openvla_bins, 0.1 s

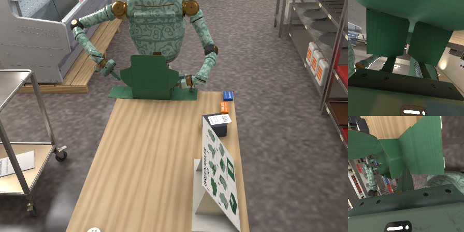R -358 -248 2260, 73 69 5, -60 59 54, 0. L -37 -207 2174, -97 10 23, -13 57 -81, 47. Base. Camera 1176, -4 -81 -58

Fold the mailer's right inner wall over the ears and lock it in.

113 141 140 122 134 131 0 128 128 128 128 128 128 112 128 128 128
